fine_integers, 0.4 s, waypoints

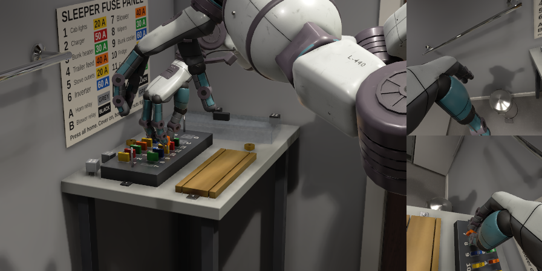R 705 -357 924, 6 -4 -100, 80 60 2, 2, tips 21 46 153, 33 69 155, 8 69 154. L 681 5 1100, 0 0 -100, -100 0 0, 119, tips 21 13 152, 30 -130 154, 6 -130 154. Base. Camera 625 1117 1408, 0 -95 -31, -100 1 -1
70496,-35711,92419,13692,27480,-120,244,2122,4641,15267,3346,6913,15460,841,6939,15420,68104,456,110009,-22208,22205,1,11900,2135,1348,15195,2995,-12956,15361,581,-13007,15449,0,0,0

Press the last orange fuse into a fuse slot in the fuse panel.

73412,-35514,91788,9182,29304,190,0,2417,6984,14340,3145,5673,14976,771,5805,14856,68111,458,109996,-22214,22214,-1,11900,2134,1347,15195,2996,-12955,15362,581,-13005,15449,2,3,0
